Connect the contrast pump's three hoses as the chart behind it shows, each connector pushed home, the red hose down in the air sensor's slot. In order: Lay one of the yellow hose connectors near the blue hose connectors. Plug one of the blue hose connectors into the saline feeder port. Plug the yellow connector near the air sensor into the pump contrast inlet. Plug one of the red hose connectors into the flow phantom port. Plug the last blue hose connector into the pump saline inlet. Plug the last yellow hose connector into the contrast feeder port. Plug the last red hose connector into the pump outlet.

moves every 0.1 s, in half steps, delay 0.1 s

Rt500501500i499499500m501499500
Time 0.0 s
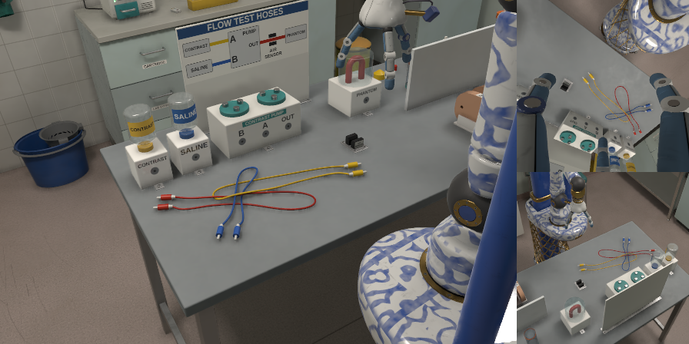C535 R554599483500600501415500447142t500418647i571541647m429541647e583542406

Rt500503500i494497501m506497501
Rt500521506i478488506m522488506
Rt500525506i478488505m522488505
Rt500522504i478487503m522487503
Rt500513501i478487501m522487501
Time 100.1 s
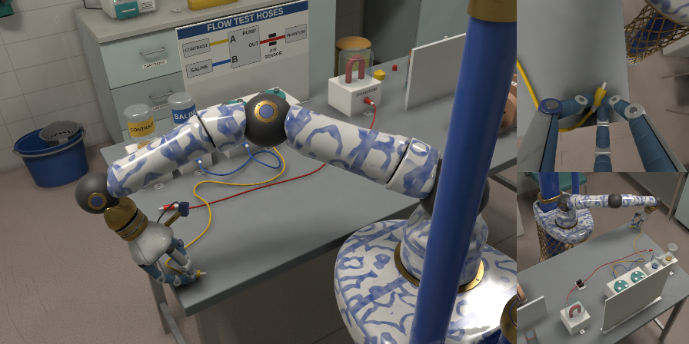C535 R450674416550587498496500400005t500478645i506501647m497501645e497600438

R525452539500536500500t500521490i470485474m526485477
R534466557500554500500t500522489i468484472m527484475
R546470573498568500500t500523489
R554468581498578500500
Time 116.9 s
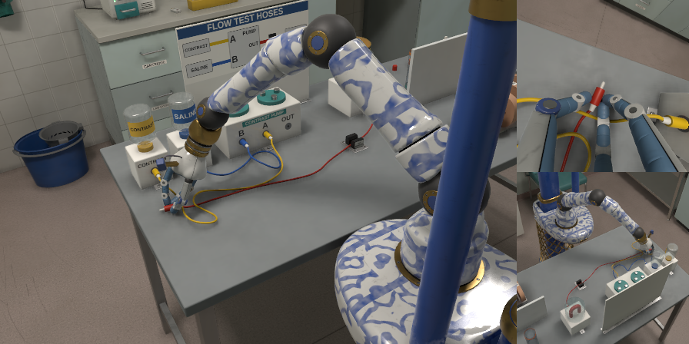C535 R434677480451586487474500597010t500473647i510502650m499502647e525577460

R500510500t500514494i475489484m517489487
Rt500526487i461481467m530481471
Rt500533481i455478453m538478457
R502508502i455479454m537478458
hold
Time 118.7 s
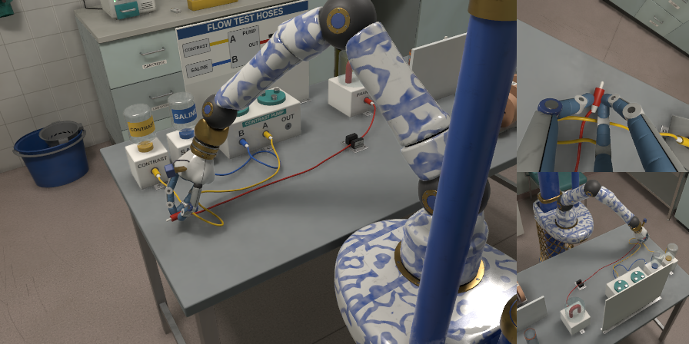C535 R444669457455587479458500591006t500477645i509499649m500501646e535563451

R562492432498492500500t500527485i457481459m533479463
R560494438498494498500t500530483i455480454m536478459
R545496451500496498500
R533498465500496500500
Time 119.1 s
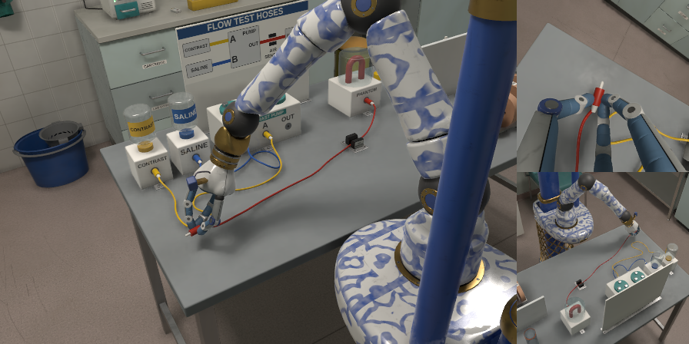C535 R457667443456587477453500588006t500477645i509499649m501501646e542556446

R517498480t500528485i456481458m533479463
Rt500522489i461484468m528482472
Rt500521490i463485470m527483474
hold
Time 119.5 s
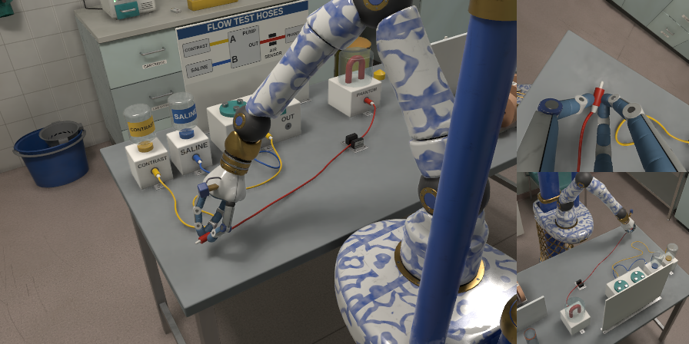C535 R460667440456587476452500588006t500477645i509499649m501501646e544555446

hold
hold
hold
R502498506500508498500
R502496512500516498500
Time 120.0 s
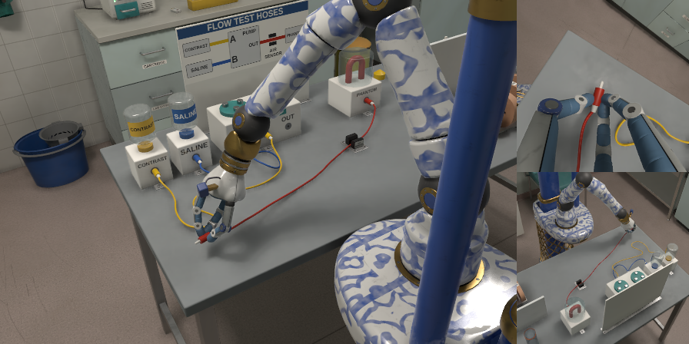C535 R460667440456587477454500589007t500477645i510499649m501501646e544555445

R503494520502528498500
R505492528502540498500
R507490536502554496500
R507488544502566494500t500524487i459483464m530481468
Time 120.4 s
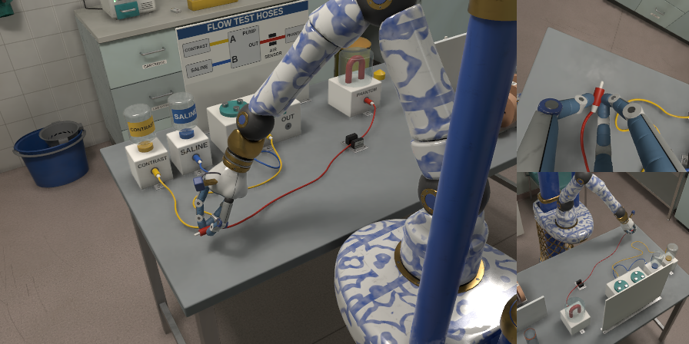C535 R460665446453588490480500598007t500477645i509499649m501501646e544552438

R507486548500572492500t500527485i457481459m533479464
R507484550500576492500t500530483i454480454m535478459
R507484554500578494500
R508484556502578494500
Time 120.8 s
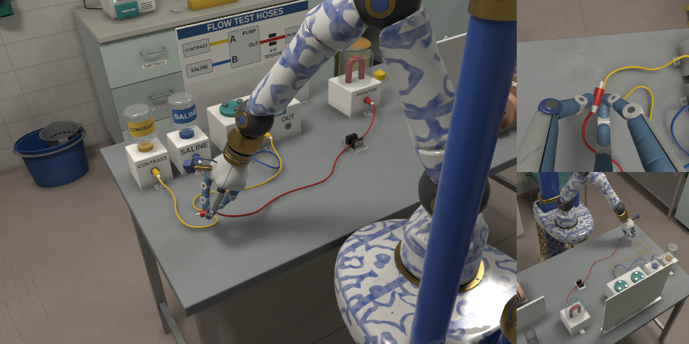C535 R462663457458590513533501595006t500477645i509499649m501501646e540549423

R516486564502578496500
R526490573504578500500
R534492579506578502500
R538494581508578502500
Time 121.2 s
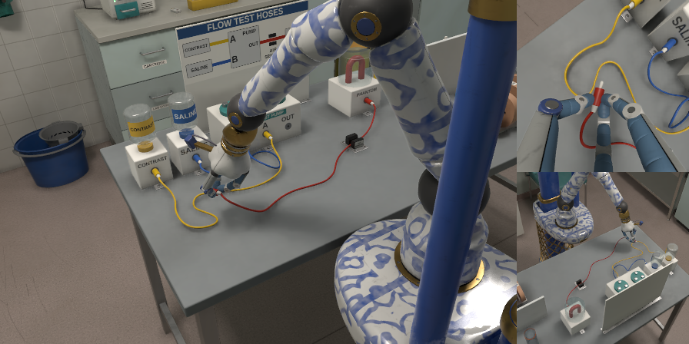C535 R467660472472590533578501563006t500477645i509499649m501501646e532551411

R536494581510578500500
R536494579510574500500e435544462
R538494575508564500500
R546498573506552498500
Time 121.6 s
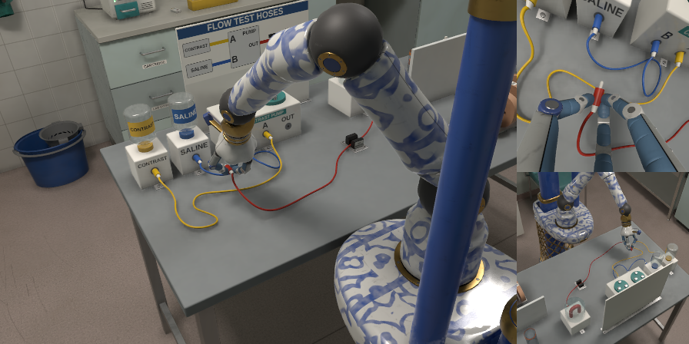C535 R476659489492588547599501516006t500477645i509499649m501501646e521559404

R558502570504530498500t500527485i456481458m533479463
R572504568502512498500t500525487i459482463m531480468
R580504564498502500500t500521490i462485470m527483474
R580504562498498500500
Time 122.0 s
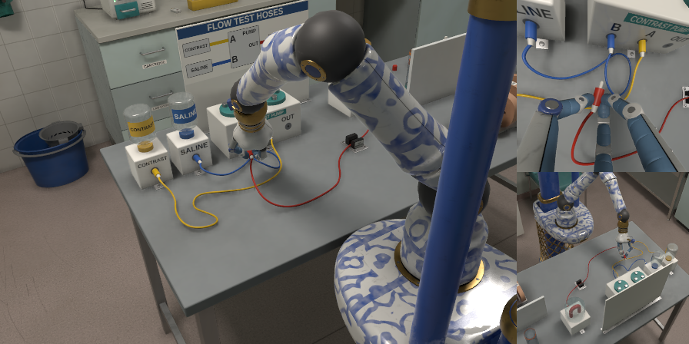C535 R490659503499587548600500502006t500477645i510499649m501501646e520559412

R580504562498494500500
R580506562498492500500i462484469
R578508560500488500500
R574510560500482500500
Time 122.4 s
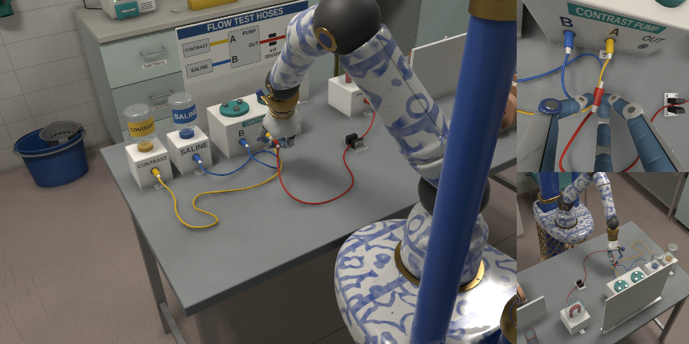C535 R507661516497588547600499508007t500477645i510499649m501501646e529555426

R571516556500472500500
R566520558502464502500t500523488i461484466m529482471
R550520557504466502500t500526486i458482461m532480466
R535516555504472502500t500529484i455480456m534479461
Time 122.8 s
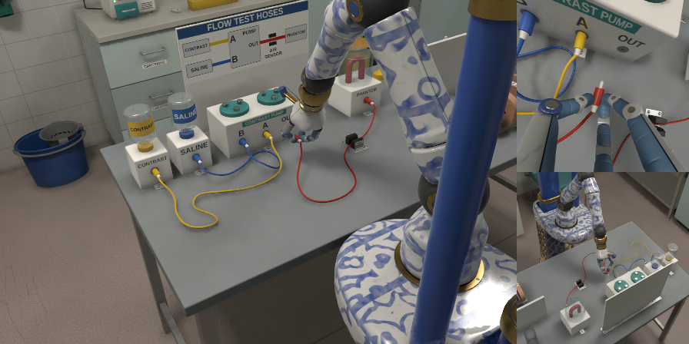C535 R520665528486587547596499529007t500477645i510499649m501501646e545553443

R511516546502482502500t500530483i454480454m535478459
R497512536
R494508518t500527485i456481458m533479463
Rt500524487i459482463m530480468
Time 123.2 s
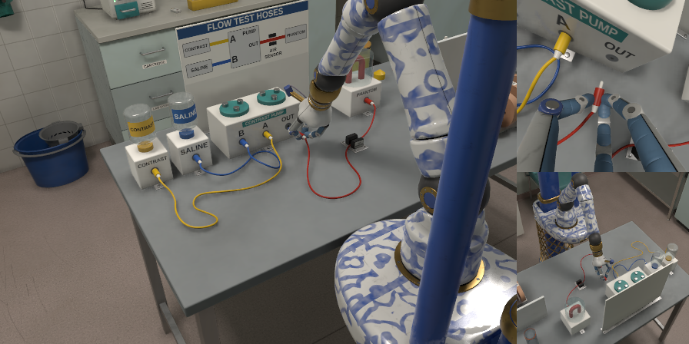C535 R521668536482587546593499537006t500478645i510499649m501501646e550556452

R500498500t500521490i462484469m527482474
hold
R498500502
R496500510502502502500
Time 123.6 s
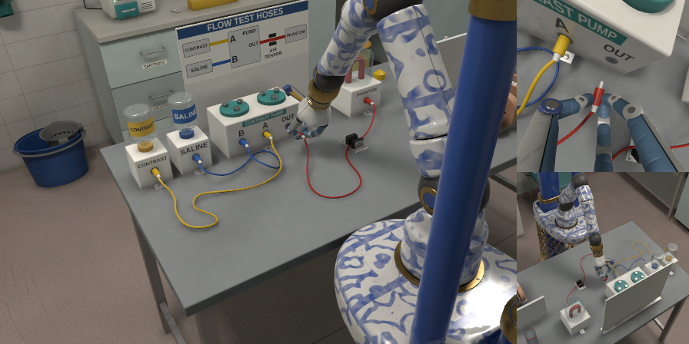C535 R521668536482587546593500537007t500477645i510499649m501501646e550556452

R492500518502504502500
R485498526502506500500
R483498528502506500500
R485500526
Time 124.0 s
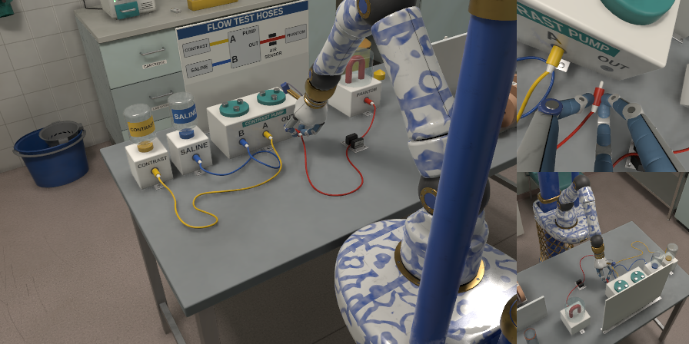C535 R518667541483586548594500533007t500477645i510499649m501501646e546558453

R489500522502502502500
R492500518
R492498514
R494498512
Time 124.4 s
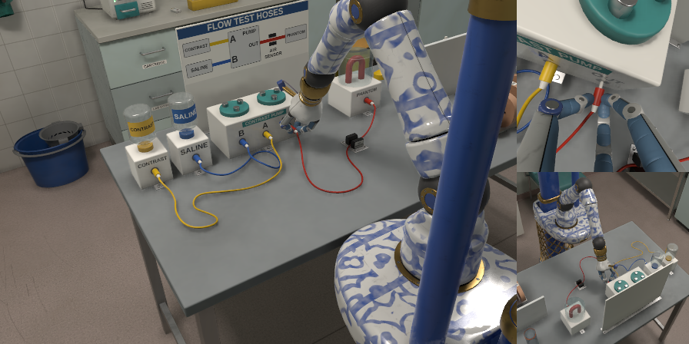C535 R516668544483586549595500533007t500477645i510499649m501501646e545560455

R494498512t500523488i461483466m529481471
R494500514t500526486i458482461m532480466
R494500514t500528484i456480456m534478461
R494498516t500529483i455480454m535478459
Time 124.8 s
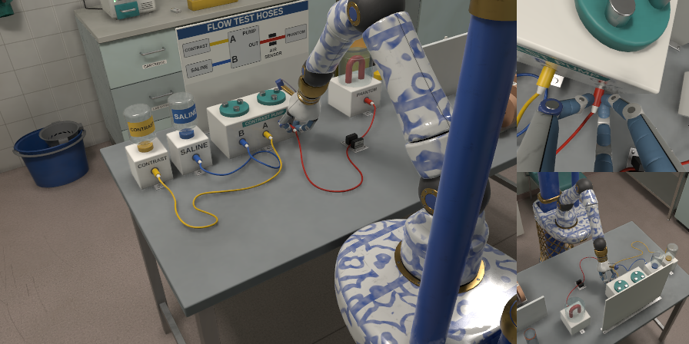C535 R516668546483586548594500533006t500478645i509499649m501502646e544561456

R492500518
R491502520
R491502520
R491500520
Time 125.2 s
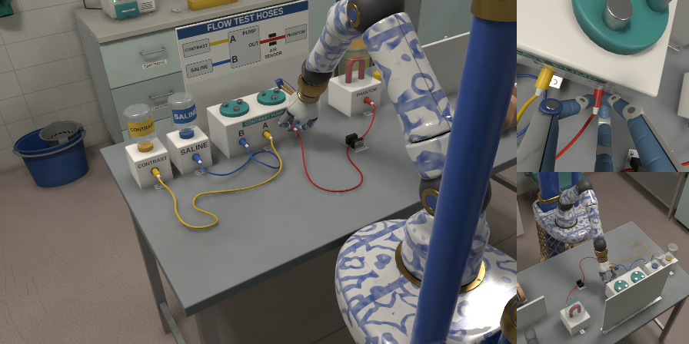C535 R515667547483586548594500533005t500479644i509500649m501503646e544562457

R492498518
R492500514m536476458
R494502510
R496500504
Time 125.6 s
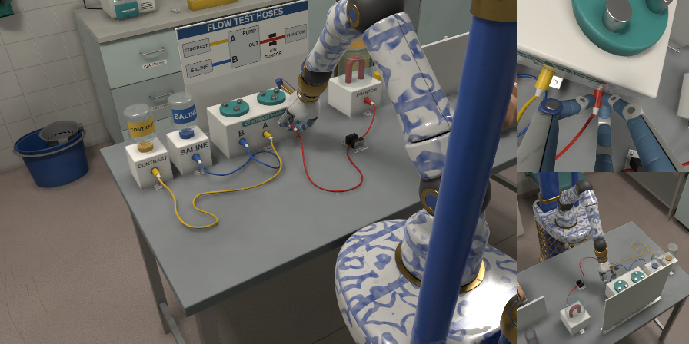C535 R515667547483586548594500533005t500480644i509500649m501503647e544562457

R498500500
R498500500
R498500500
hold
hold
